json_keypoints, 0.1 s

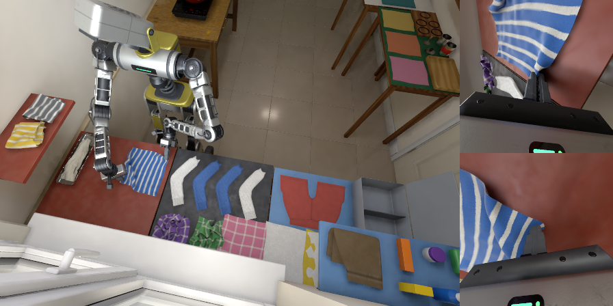R 523 -104 794, 0 0 -100, 62 -78 0, 0. L 337 90 802, 72 -1 -69, -69 1 -72, 3. Base. Camera 776 557 1980, -43 -9 -90, -25 97 2
{"right": {"points": [523.3, -103.6, 914.2, 516.8, -95.9, 794.2, 529.2, -111.6, 794.2]}, "left": {"points": [250.8, 91.0, 885.4, 329.3, 89.7, 793.8, 345.1, 89.4, 810.2]}, "base": [0.0, 0.0, 0.000]}

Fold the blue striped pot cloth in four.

{"right": {"points": [531.5, -115.1, 912.2, 525.0, -107.7, 792.2, 537.4, -123.4, 792.2]}, "left": {"points": [251.0, 90.9, 885.2, 330.5, 89.6, 794.7, 344.3, 89.3, 809.1]}}
